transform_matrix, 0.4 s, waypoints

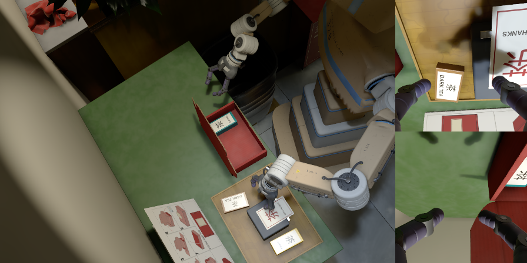R 534 -64 1001, 67 23 -71, -31 95 1, 40, tips 0 -28 146, 0 28 146. L 450 388 976, 26 2 -97, -26 96 -5, 72, tips 0 45 146, 0 -44 147. Base. Camera 511 689 2549, 7 -35 -93, -97 19 -14
right matrix: -0.678 -0.314 0.665 0.534 -0.216 0.949 0.228 -0.064 -0.703 0.011 -0.711 1.001; gripper: 0.040; thumb: 0.000 -0.028 0.146; index: 0.000 0.028 0.146
left matrix: -0.931 -0.258 0.256 0.450 -0.262 0.965 0.022 0.388 -0.253 -0.046 -0.966 0.976; gripper: 0.072; thumb: 0.000 0.045 0.146; index: 0.000 -0.044 0.147
base: 0.000 0.000 0.000

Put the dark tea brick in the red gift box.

right matrix: -0.678 -0.313 0.665 0.535 -0.216 0.950 0.227 -0.065 -0.703 0.010 -0.711 1.000; index: 0.000 0.028 0.147
left matrix: -0.961 -0.100 0.259 0.531 -0.105 0.994 -0.005 0.386 -0.257 -0.032 -0.966 0.958; thumb: 0.000 0.044 0.146
